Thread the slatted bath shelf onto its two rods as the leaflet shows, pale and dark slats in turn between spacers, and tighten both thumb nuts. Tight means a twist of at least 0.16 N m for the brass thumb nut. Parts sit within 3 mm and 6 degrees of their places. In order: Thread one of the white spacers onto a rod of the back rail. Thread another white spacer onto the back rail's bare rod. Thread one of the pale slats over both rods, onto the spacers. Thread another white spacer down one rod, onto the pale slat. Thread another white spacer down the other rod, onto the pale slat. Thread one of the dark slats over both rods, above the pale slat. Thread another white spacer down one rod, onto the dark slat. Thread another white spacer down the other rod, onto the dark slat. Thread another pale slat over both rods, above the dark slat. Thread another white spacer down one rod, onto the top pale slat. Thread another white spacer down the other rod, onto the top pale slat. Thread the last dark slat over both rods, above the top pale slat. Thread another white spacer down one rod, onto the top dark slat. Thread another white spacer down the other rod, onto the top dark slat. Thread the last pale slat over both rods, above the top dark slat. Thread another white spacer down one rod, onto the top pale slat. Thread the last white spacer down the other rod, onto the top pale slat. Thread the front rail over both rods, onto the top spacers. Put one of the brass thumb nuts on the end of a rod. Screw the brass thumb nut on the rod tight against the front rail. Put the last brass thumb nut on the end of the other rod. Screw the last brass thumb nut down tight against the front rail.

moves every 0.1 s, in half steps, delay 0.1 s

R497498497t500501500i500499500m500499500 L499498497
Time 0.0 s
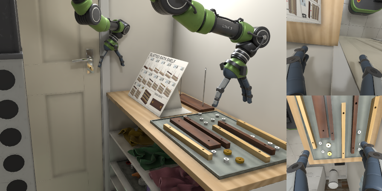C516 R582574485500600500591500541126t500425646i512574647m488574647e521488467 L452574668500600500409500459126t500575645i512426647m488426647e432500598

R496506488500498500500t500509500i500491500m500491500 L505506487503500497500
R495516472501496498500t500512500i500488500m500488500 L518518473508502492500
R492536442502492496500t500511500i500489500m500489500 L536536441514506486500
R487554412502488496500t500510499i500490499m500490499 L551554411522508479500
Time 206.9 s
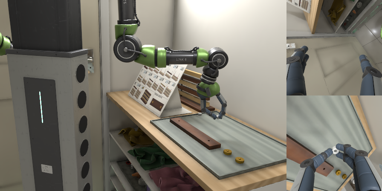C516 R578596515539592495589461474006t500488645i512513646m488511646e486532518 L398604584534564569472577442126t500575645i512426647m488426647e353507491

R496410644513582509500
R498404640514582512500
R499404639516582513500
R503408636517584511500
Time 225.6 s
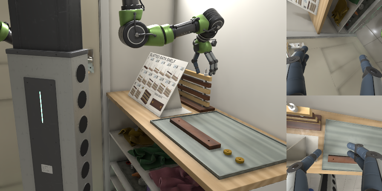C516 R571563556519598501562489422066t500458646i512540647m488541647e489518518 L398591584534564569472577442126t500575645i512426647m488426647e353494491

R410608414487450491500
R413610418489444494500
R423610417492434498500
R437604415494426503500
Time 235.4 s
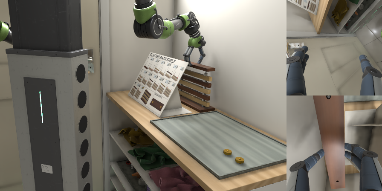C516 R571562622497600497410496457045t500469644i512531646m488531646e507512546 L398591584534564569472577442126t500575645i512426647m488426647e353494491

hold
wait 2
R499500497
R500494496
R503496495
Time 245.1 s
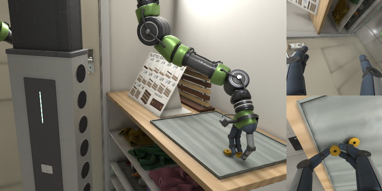C516 R585609458500600499472501596020t500482645i512519647m488518646e511514506 L398591584534564569472577442126t500575645i512426647m488426647e353494491

R495418634500456500500t500507498i500493498m500494498
R496422646502450501500t500508498
R496426648502446501500i500492498m500493498
R495432650503446499500
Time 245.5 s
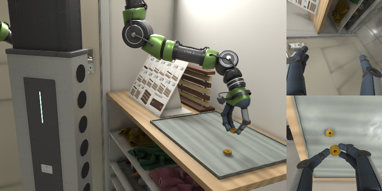C516 R584595479500600499449501586019t500482645i512519647m488517646e496518515 L398591584534564569472577442126t500575645i512426647m488426647e353494491

R496436653503444499500
R496438653503444499500
R495440655502444501500
R495440655502444501500
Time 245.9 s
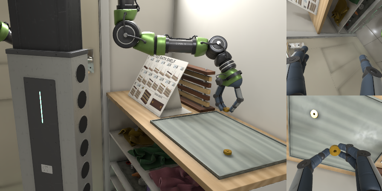C516 R584584505501600499425501566019t500482645i512518647m488517646e486518518 L398591584534564569472577442126t500575645i512426647m488426647e353494491

R495438655502444501500
R496434653502446501500
R497432651502446501500
R498430649502448501500
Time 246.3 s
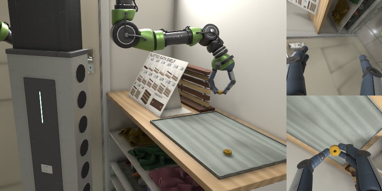C516 R583573531500600499408501538019t500482645i512518647m488517647e483518517 L398591584534564569472577442126t500575645i512426647m488426647e353494491

R497432651502446501500
R496434653502446501500
R497440656502444501500
R496446657502442501500
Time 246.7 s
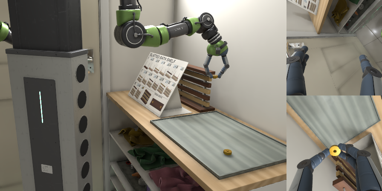C516 R583562556501600499400501508019t500482645i512518647m488517647e488518518 L398591584534564569472577442126t500575645i512426647m488426647e353494491

R495456659502438501500
R493464658502436501500
R493476642502442501500
R494484620502450501500
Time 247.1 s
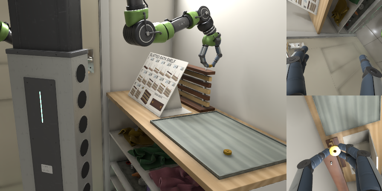C516 R582555582501600499404500473019t500482645i512518647m488517647e497517526 L398591584534564569472577442126t500575645i512426647m488426647e353494491

R494492586502464501500
R496494557502476501500
R496496532503486499500
R497498521503490499500
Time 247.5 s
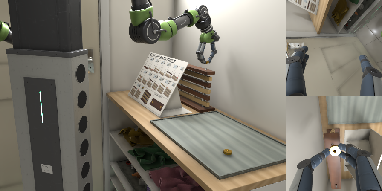C516 R582554597500600499411500454019t500482645i512518647m488517647e503516532 L398591584534564569472577442126t500575645i512426647m488426647e353494491

hold
hold
hold
hold
R498498499
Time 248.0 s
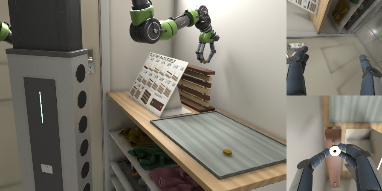C516 R581554599501600500413500451019t500482645i512518647m488517647e503515533 L398591584534564569472577442126t500575645i512426647m488426647e353494491

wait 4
R499498497
hold
hold
hold
R501510494
R506520489
R508528489
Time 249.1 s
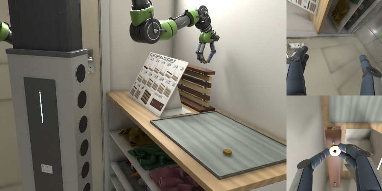C516 R582554598501600500413500451019t500482645i512518647m488517647e503516533 L398591584534564569472577442126t500575645i512426647m488426647e353494491

R508526490
R503522495
R499520497
R498516499
